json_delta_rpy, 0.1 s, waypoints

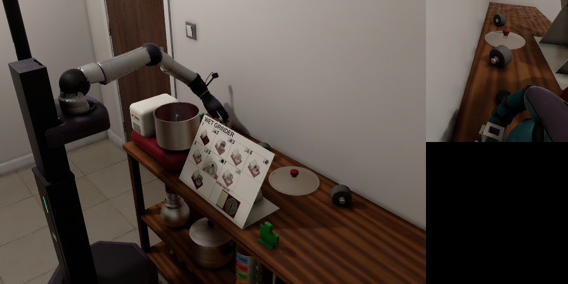R 759 -50 100, 48 -15 -87, -29 -96 0, 13, tips 15 34 123, 23 62 125, 6 62 124, -10 40 60, -21 40 54. Base. Camera -456 -1547 1054, 53 69 -50, 79 -62 -3

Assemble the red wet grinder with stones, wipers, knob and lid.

{"arm": {"position": {"x": -0.4, "y": 0.7, "z": 48.9}, "rotation": {"roll": 0.1, "pitch": -0.1, "yaw": 0.1}, "grip": 0.00, "thumb": {"thumb_x": 2.0, "thumb_y": 18.9, "thumb_z": -7.0}, "index": {"index_x": -0.5, "index_y": -10.1, "index_z": -2.9}, "middle": {"middle_x": -0.5, "middle_y": -8.9, "middle_z": -3.9}, "ring": {"ring_x": 0.0, "ring_y": 0.9, "ring_z": -2.9}, "little": {"little_x": -0.3, "little_y": 0.9, "little_z": -2.7}}, "base": {"forward": 0.0, "left": 0.6, "turn_left": 0.0}}
